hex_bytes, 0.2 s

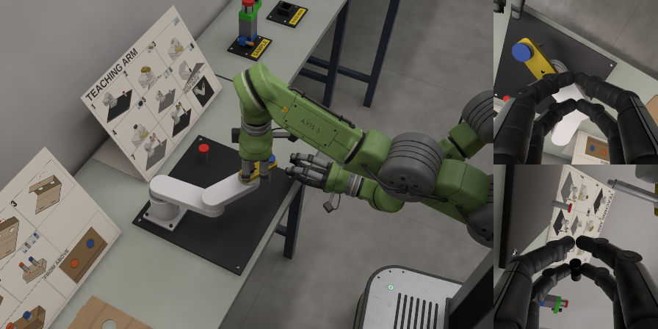R 124 1077 816, -93 -3 36, -8 -95 -30, 0, tips 18 -8 147, 18 8 147, -18 12 146, -18 -13 146. L 19 906 672, 0 100 0, -2 0 -100, 0, tips 19 5 146, 18 -8 146, -18 -5 146, -18 8 146. Base. Camera 1155, 0 80 61, 100 0 0

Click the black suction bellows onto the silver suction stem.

92684C79E73889D3DFFFD8008008008008008008008008008008008008A96568377EA7FC456FFF800800800800800800800800800800800800800800800
